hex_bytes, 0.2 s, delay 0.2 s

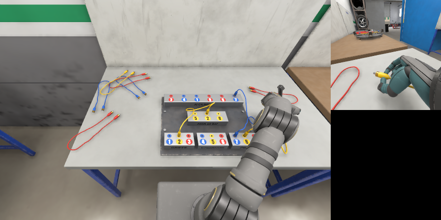R 648 602 511, 47 67 58, 78 0 -63, 4, tips 15 26 90, 16 47 92, 5 38 55. Base. Head 0 50. Camera 651, 0 77 64, 100 0 0

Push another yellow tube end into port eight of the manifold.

7FE7E47FA800800800FFF8008008008008008008008008008D59D9807800800
